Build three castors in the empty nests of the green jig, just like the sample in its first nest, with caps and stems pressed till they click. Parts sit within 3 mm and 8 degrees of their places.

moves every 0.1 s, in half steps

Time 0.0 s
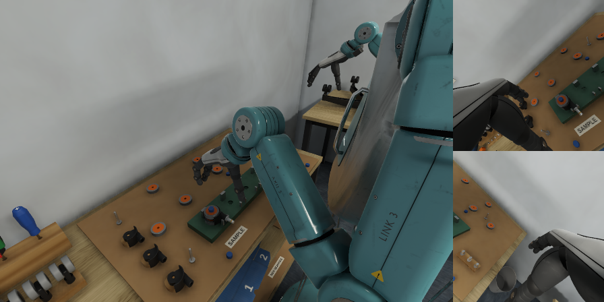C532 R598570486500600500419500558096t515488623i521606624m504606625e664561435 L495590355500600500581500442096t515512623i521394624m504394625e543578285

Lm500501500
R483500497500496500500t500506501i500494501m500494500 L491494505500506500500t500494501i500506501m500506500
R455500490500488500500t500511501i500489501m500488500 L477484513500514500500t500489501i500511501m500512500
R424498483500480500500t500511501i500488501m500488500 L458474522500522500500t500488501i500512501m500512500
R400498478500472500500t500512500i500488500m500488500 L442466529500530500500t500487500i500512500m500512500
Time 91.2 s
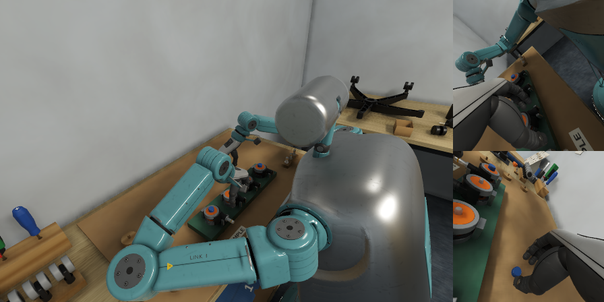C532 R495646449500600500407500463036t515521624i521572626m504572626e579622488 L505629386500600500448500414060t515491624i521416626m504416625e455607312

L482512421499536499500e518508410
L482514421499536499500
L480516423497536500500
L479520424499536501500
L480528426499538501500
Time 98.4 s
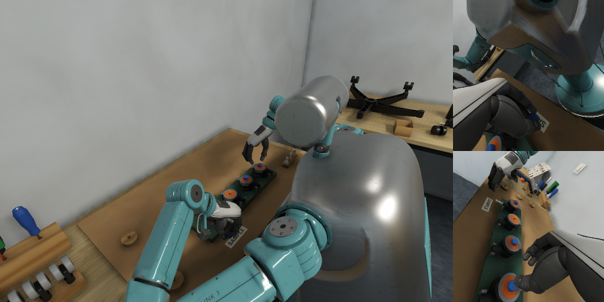C532 R527626439500600500407500463030t515524625i521569625m504569625e595612493 L498637362500600500418500442012t515469625i521442626m504441626e465609284

R565500582 L502464591500464500500
R563502580500500500500 L502474593501462499500
R559502576 L502482596501462499500t502493498
R554502570 L502488596500462500500i500505498
R544502557 L502494593500464500500
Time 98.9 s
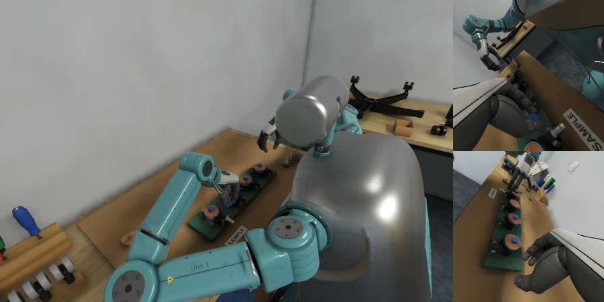C532 R543626460500600500407500462030t515524625i521569625m504569625e629604488 L498630386500600499442499419011t516468625i521441626m504441625e456609308

R532502541 L502500585503466500500t501493498
R518502522 L500506568503472500500
L500510547501480501500
L499508523500490500500
L498502507t501494498i499504499
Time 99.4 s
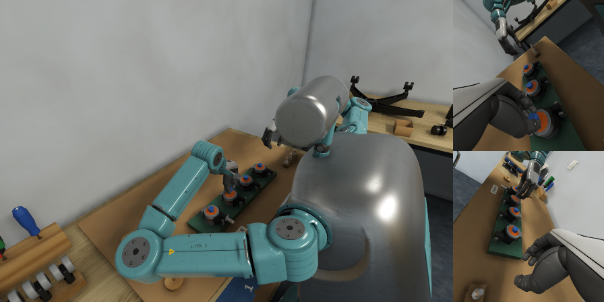C532 R547627465500600500407500462030t515524625i521569625m504569625e637599485 L499631402500600500461500408011t516468625i522442626m504441625e455608322

hold
hold
L500502500t500494499
L500506497
L502508496
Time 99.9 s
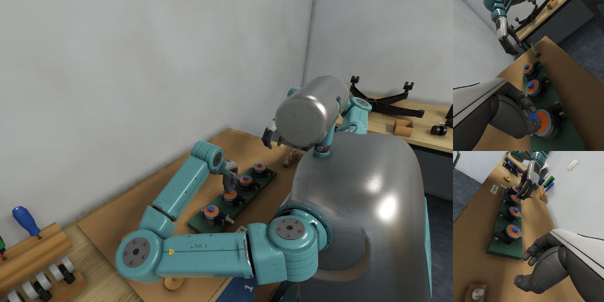C532 R547627465500600500407500462030t515524625i521569625m504569625e637599485 L499632402500600500461500408012t516468625i521441626m504442625e455609322

L501510499
L500512500
L500512500
L500510500
hold
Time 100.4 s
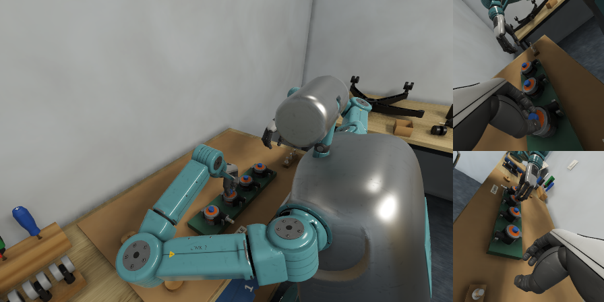C532 R547627465500600500407500462030t515524625i521569625m504569625e637599485 L499635402500600500461500408012t515468625i521441626m504442625e455610321

hold
hold
L500502500t500497499i500502499m500501499
Lt500499500i500501500m500501500
Lt500501500i500499500m500499500
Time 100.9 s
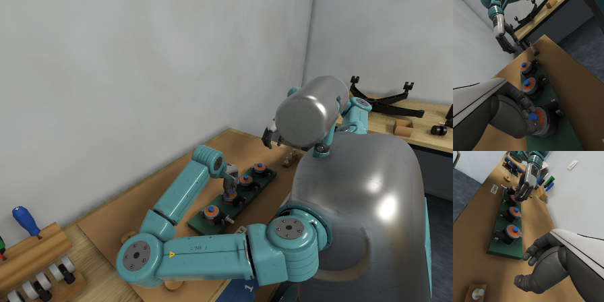C532 R547627465500600500407500462030t515524625i521569625m504569625e637599485 L499635402500600500461500408013t515469625i521441626m504441625e455610321

Lt500502500i500498500m500498500
Lt500502500i500497500m500497500
Lt500503500i500497500m500496500
Lt500508499i500489499m500491500
Lt500508499i500488499
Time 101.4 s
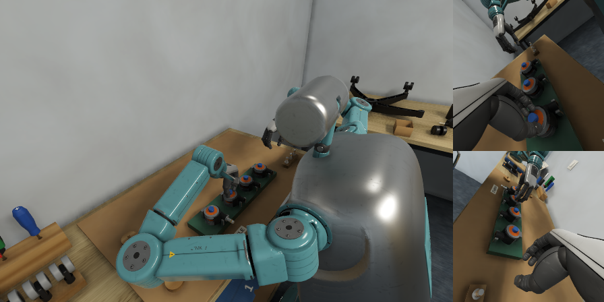C532 R547627465500600500407500462030t515524625i521569625m504569625e637599485 L499635402500600500461500408026t515475624i521434625m504434625e455610321

Lt500504499i500492499
L500498500t500499500i500499500
L500484500
L500466500
L500458500i500501500
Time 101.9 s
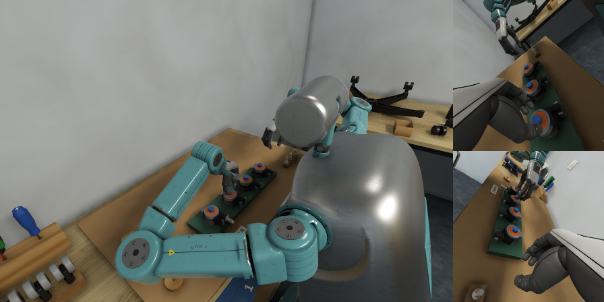C532 R547627465500600500407500463030t515524625i521569625m504569625e637599485 L499630402500600500461500408030t515476624i521430625m504431625e455609322

L500462500e497472506
L500476500
hold
hold
hold
B497500500
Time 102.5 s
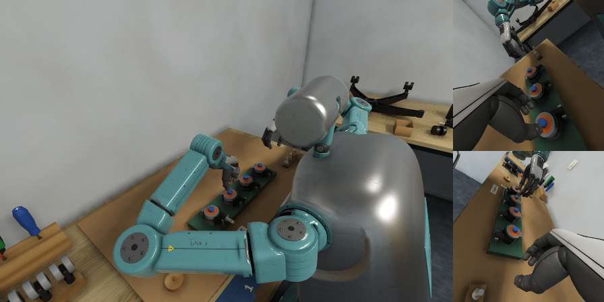C532 R547627465500600500407500462030t515524625i521569625m504569625e637599485 L499626402500600500461500408030t515476624i521430625m504431625e454605322

B489500499
B476501498
B464501497
B454501496
B446501495
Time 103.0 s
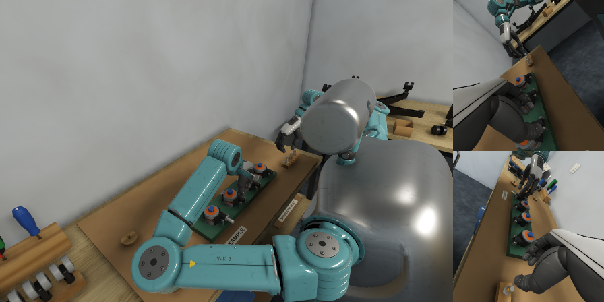C532 R563627455500600500407500463030t515524625i521569625m504569625e650599475 L514626392500600500460500409030t515476624i521430625m504431625e466605315

B440502494
B438502494
B438502494
B441501495
B446501495
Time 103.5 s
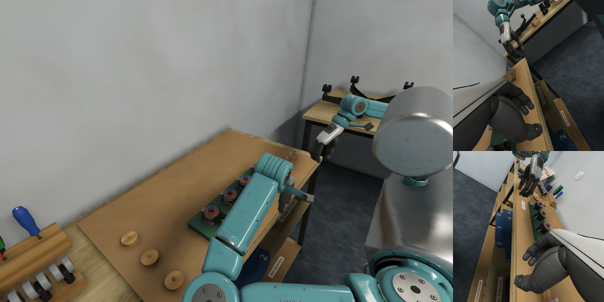C532 R592627435500600500406500466030t515524625i521569625m504569625e680599454 L542626373500600500458500409030t515476624i521430625m504431625e492605297

B453501496
B462501497
B473501498
B486501498
hold
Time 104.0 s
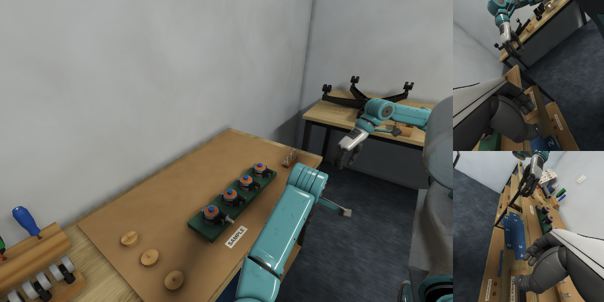C532 R606627425500600500406500467030t515524625i521569625m504569625e696599441 L555626364500600500457500410030t515476624i521430625m504431625e507605287

hold
hold
hold
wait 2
Lt503499500i500497501
Lt526487498i501484501m500489503
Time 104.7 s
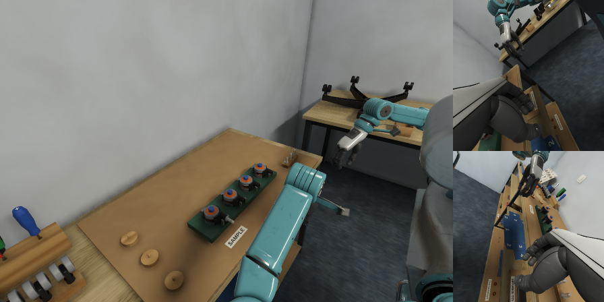C532 R605627426500600500406500467030t515524625i521569625m504569625e696599442 L554626364500600500457500410030t516475624i521430625m504431625e506605287

Lt546467487i503456493m500464503
Lt547449470i505437476m500434489
Lt523440458i504450476m500436480
Lt496449461i502471480
Lt486470477i501489490
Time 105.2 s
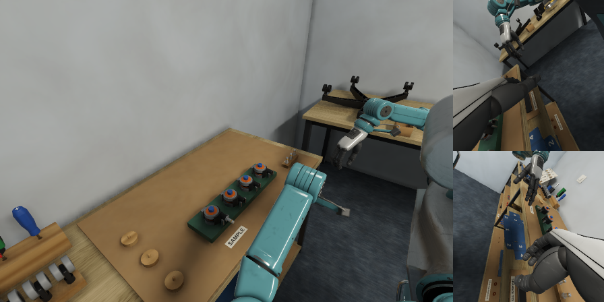C532 R606627426500600500406500467030t515524625i521569625m504569625e696599442 L554626364500600500457500410034t570409583i526362603m504356612e506605287

Lt490490494i499499499m501493493
Lt497506506i494520516m500514509
Lt495521513i491552528m500564516
Lt484534512i492579522m501597487
Lt472543502i497574507m502582459
